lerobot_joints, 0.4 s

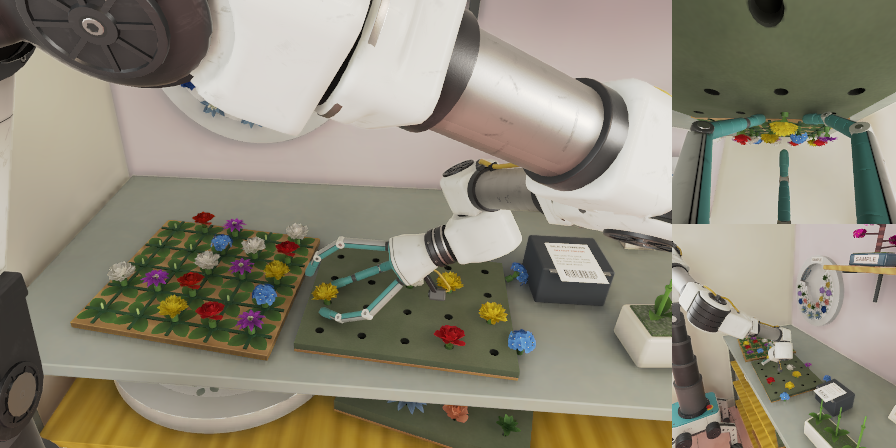R joints 29 65 -59 87 135 -52 -162, 455 -253 47, 14 83 -54, -83 39 39, 65, tips 0 -39 199, 33 19 199, -33 19 199. Torso joints 460. Base. Camera -250 -329 604, 85 7 -52, 9 -100 1
{"j1.pos": 29.3, "j2.pos": 64.8, "j3.pos": -59.0, "j4.pos": 86.8, "j5.pos": 134.6, "j6.pos": -51.7, "j7.pos": -161.8, "grip.pos": 37, "thumb_x.pos": 0.0, "thumb_y.pos": -39.1, "thumb_z.pos": 199.3, "index_x.pos": 33.4, "index_y.pos": 19.4, "index_z.pos": 199.3, "middle_x.pos": -33.3, "middle_y.pos": 19.5, "middle_z.pos": 199.2, "t1.pos": 460.2, "forward.pos": 0.0, "left.pos": 0.0, "turn_left.pos": 0.0}

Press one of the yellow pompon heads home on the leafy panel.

{"j1.pos": 28.6, "j2.pos": 64.9, "j3.pos": -58.0, "j4.pos": 87.3, "j5.pos": 134.1, "j6.pos": -51.8, "j7.pos": -161.3, "grip.pos": 41, "thumb_x.pos": 0.0, "thumb_y.pos": -42.1, "thumb_z.pos": 199.3, "index_x.pos": 36.5, "index_y.pos": 21.2, "index_z.pos": 199.3, "middle_x.pos": -36.4, "middle_y.pos": 20.9, "middle_z.pos": 199.2, "t1.pos": 460.3, "forward.pos": 0.0, "left.pos": 0.1, "turn_left.pos": 0.0}
